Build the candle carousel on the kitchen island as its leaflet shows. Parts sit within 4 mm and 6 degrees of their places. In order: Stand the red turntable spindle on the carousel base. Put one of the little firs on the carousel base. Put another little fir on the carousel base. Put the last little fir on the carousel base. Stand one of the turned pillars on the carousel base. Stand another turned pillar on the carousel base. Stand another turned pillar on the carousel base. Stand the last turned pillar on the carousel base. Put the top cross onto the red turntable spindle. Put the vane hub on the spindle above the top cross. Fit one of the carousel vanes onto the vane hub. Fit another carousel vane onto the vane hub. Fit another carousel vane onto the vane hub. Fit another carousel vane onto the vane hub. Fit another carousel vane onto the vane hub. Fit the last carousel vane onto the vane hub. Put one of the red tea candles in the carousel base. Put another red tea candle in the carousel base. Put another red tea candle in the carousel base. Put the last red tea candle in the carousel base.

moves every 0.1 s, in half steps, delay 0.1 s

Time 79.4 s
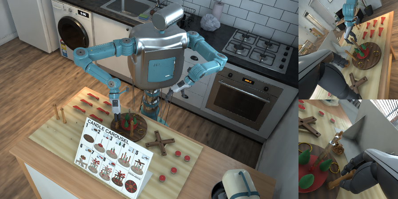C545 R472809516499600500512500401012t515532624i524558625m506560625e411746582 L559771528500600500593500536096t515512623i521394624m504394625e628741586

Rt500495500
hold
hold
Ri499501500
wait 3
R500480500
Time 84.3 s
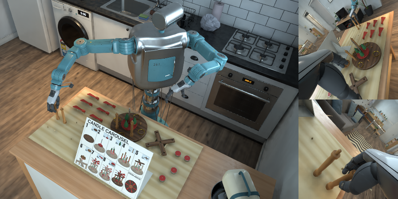C545 R373814532500600500461500408015t515532624i524561625m506562625e404755622 L559771528500600500593500536096t515512623i521394624m504394625e627740586

Rt500504500i500495500
Rt500504500i500495500m500495500
Rt500505500i500494500m500495500
Rt500501500i500499500m500499500
Rt501505498i499498499m500499499
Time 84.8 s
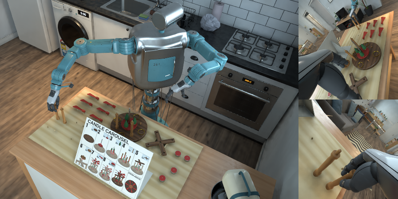C545 R373814532500600500461500408008t515534625i524556626m506557626e404755622 L559771528500600500593500536096t515512623i521394624m504394625e627740586

Rt501510497i499497498m500498498
Rt501512496i499495498m500496498
Rt501510497
Rt501510497i499494498m500494498
hold
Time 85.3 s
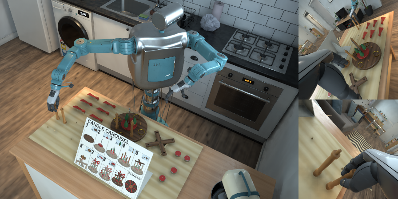C545 R373814532500600500461500408006t515536624i524556625m507558625e404755622 L559771528500600500593500536096t515512623i521394624m504394625e627740586

hold
R500480500
R502458501
R510442507500498500500
R522432515500494500500e502492528
R545424526500488500500e504496537
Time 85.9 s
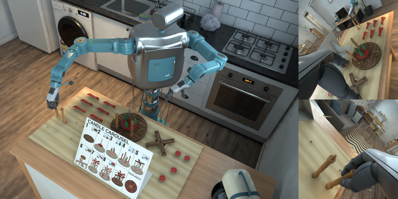C545 R374805533500600500462500408006t515536624i524556625m507558625e405752625 L559771528500600500593500536096t515512623i521394624m504394625e628740586

R567420532500482500500e507498545
R585422527500480500500e505494540
R598430518501478498500e503492526
R606438506501478498500e502490510 Le500500500
R609444499501478498500e498488495
